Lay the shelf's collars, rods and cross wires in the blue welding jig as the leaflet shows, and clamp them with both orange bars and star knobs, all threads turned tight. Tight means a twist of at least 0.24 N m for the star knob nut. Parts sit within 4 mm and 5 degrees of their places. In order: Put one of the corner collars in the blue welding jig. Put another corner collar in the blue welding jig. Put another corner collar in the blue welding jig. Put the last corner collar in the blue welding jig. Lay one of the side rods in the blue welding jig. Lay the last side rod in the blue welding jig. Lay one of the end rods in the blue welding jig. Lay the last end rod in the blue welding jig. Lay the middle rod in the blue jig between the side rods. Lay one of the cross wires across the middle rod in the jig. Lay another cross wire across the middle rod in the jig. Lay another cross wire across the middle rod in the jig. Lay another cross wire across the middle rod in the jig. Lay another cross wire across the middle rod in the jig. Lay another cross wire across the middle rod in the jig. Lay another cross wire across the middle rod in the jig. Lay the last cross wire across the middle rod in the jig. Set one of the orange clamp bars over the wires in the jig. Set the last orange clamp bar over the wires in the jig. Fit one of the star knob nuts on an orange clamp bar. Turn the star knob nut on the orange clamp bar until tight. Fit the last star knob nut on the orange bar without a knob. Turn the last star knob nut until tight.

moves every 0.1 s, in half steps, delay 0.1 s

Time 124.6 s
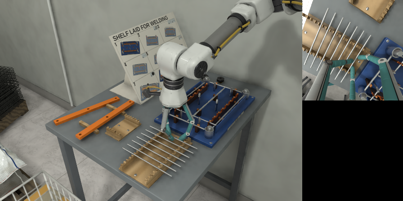C533 R511655430500600500563500578022t500498698i522513700m478512700e590547462

Rm504498499
Rt500505498i497498500m504497499
Ri497497499
Ri497496499m503496499
Ri497496499m502495499
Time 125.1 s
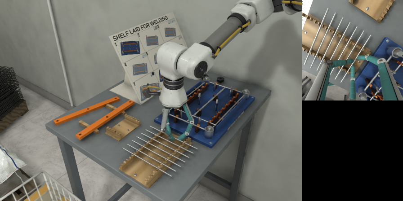C533 R511655430500600500563500578019t500498698i520512700m481512700e590547462

Ri497496499
R501494498
R501480498
R504464499
R508446506497500503500
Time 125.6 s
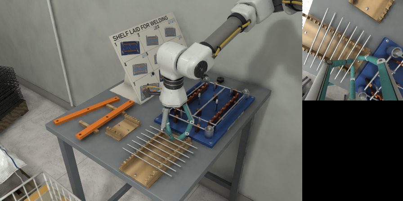C533 R511654430500600500563500578018t500498698i519512700m481511700e591546462

R519438518493500504500
R541446545486500510500
R565460574477500516500
R584476598471500522500e608374486
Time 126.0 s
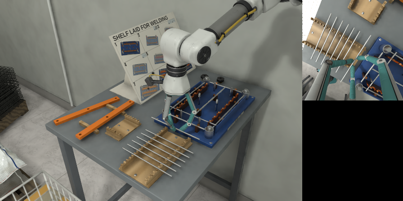C533 R515645434497600495563506578018t500498698i519512700m481511700e601532462

R590486609466500528500e604396479
R589496611466500529500e594436480
R587504610468502527500
R568514588475500523500
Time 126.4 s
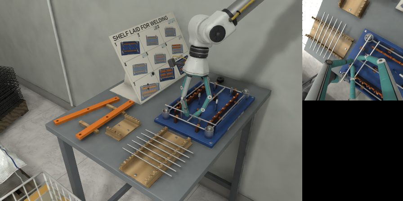C533 R529643451481595476560530574018t500498698i519512700m481511700e618517459

R549522560483500515500
R526520526
hold
hold
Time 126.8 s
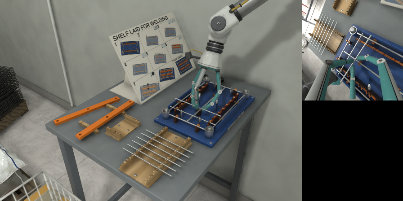C533 R537646461473591467557542570018t500498698i519512700m481511700e622519459

hold
hold
R501498498500500500500
hold
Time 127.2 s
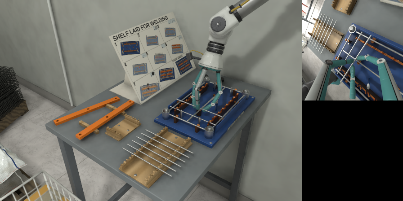C533 R537646461473591467557542570018t500498698i519512700m481511700e622519459

R499500498
R498504494501498502500
R498510494
R498514494501498502500
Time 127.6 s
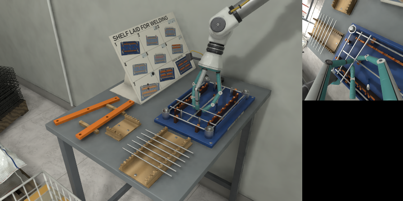C533 R537647461473590467556543571018t500498698i519512700m481511700e621520459

R499512496
R499510496
hold
hold
